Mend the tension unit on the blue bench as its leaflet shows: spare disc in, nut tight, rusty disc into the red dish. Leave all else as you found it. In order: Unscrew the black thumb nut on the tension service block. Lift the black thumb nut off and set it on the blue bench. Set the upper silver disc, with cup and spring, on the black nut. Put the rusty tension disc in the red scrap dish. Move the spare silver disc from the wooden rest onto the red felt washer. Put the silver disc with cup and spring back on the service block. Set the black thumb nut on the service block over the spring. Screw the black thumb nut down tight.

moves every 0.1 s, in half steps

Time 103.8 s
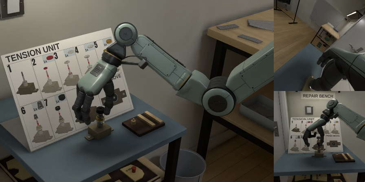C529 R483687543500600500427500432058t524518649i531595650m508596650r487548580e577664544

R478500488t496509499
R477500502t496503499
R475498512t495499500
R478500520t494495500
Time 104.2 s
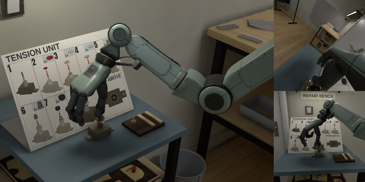C529 R478687542500600500427500432047t523529648i531595650m508596650r487548580e573662544

R485502526t494491501
R495502529t495488501
R503502529t496485501
R514502523t499483501
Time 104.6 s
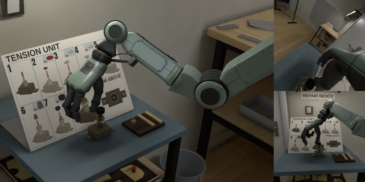C529 R476687547500600500427500432051t515525648i531595650m508596650r487548580e571659546

R522502514t502485501
R526502503t504489500
R524500490t505494500
R519500483t505498500
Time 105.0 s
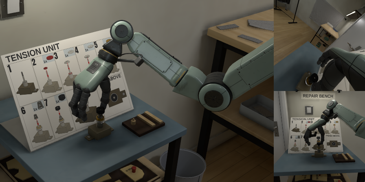C529 R481687548500600500427500432068t517509648i531595650m508596650r487548580e575662547

R516500479t504502500
R509500475t504505501
R498500475t503507501
R502500476t502509501
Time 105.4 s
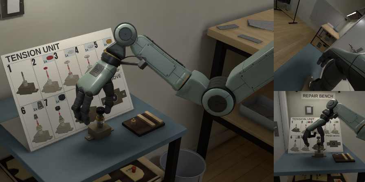C529 R483687543500600500427500432069t521508649i531595650m508596650r487548580e577664544

R515498476t500510500
R515498483t499508500
Rt498502499
R502500500t498500500
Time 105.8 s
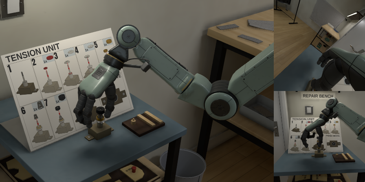C529 R485687539500600500427500432058t521518649i531595650m508596650r487548580e578666542

hold
R500500502
hold
R503500507t500502500i500497500m500498500
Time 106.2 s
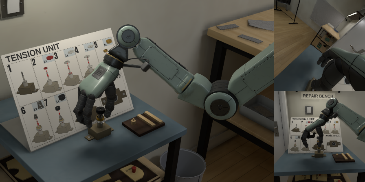C529 R485687540500600500427500432059t519517649i531595650m508596650r487548580e578666542

R513500527t500505500i500494500m500495500
R520500548
R510498557t500505499i500494499m500495500
R497496550500494500500t500504499i500494499m500495500
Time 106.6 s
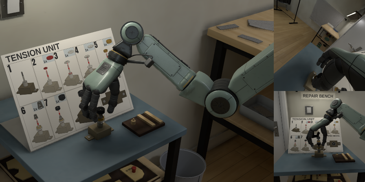C529 R488687549500600500427500432049t520522649i531589650m508591650r487548580e580666546

R493498527500470500500t500504500i500494500m500495500
R495498505500446500500t500503500m500495500
R498498500500436498500t500503500i500496500m500495500
R500498500500442500500t500504500i500495500m500495500
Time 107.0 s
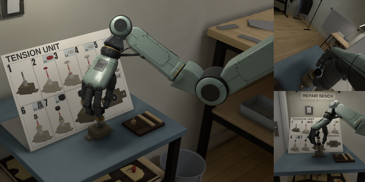C529 R487687552500600500455500411038t520526648i531583650m508584650r487548580e571658551

R502498500500466500500i500495500m500495500
Rt500504500i500495500m500495500
Rt500504500i500495500m500495500
R500500500t500504500i500495500m500495500
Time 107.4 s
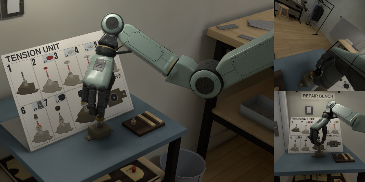C529 R487686552500600500469500405028t520530648i531577650m508578650r487548580e568654552

Rt500504500i500495500m500495500
Rt499504500i500495500m500495500
Rt499504500i500499500m500501500
R502500500500508500500t499500500i500499500m500499500
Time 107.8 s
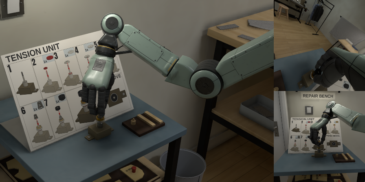C529 R487686552500600500469500405020t520534649i531573650m508574650r487548580e568654552

R500500502500540500500t501514496i498492497m499493497r500500498
R500500502500570500500t503527491i497485495m499485494r500500496
R502500500500582500500t505536485i497480492m499482491
R502500500500584502500t504534486r500500496
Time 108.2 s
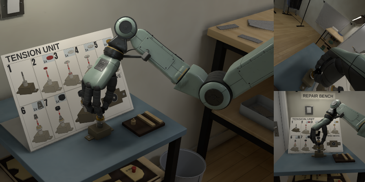C529 R487686552501600500430500428016t519537648i531572650m508573650r487548576e577663549

R502500502502584502500t505534486i496480492m499482491r500500497
R502498500502582500500r500500497
R502498500502580500500r500501497
R502500500500578500500m499482492r500501497
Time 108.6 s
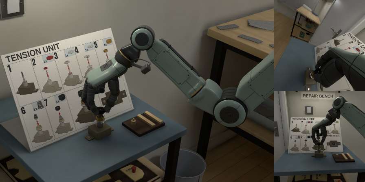C529 R487687552500600500401500484016t520537648i530572650m508573649r487548572e587672540

R502498502500576500500
R502498502502576498500r500501497
R502498500502570498500
R502498500502540500500
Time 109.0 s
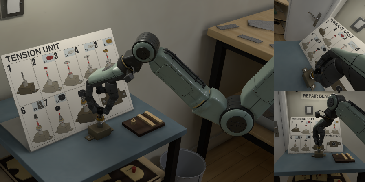C529 R487687552500600499408500540016t520537648i530572650m508573650r487550569e589674533

R502498502502512500500t504534486r500502499
R502498502
R502498500
Rt503524492i498485495m499487495
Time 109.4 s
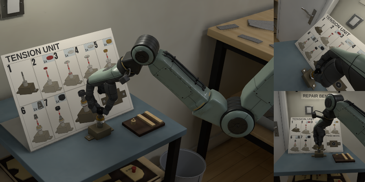C529 R487687552499600500411499545016t520537648i531572650m508573650r487552568e589674532

Rt501507499i499496499m500496499r500499500
Rt500499500i500501500m500500499
Rm500500499
Rt500500499i499500499m500500499
Rt500500499i499500500m500501500
Rt500497500i499503500m500503500
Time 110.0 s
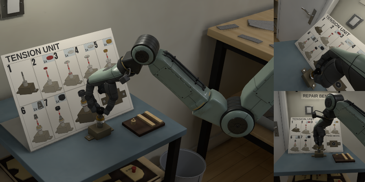C529 R487686552499600500411499545021t520535648i530575650m508575650r487551568e589674532

Rt500493500i500508499m500507499r500499504
R500500500t500491501i500512499m500510500r500499506
Rt500495500i500509499m500507500r500499506
Rt500498500i500503500r500499507
